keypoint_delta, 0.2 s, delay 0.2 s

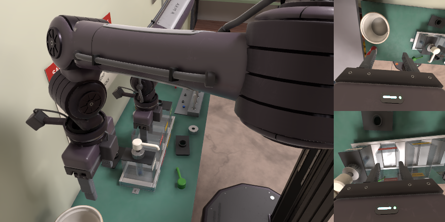R -61 591 600, -2 100 -2, 21 3 98, 48. L -134 439 327, 0 100 0, 21 0 98, 69. Base. Camera 1434, 0 63 77, 100 0 0

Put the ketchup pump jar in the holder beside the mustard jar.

R495512494505501510503498501 L500500500 B500500500
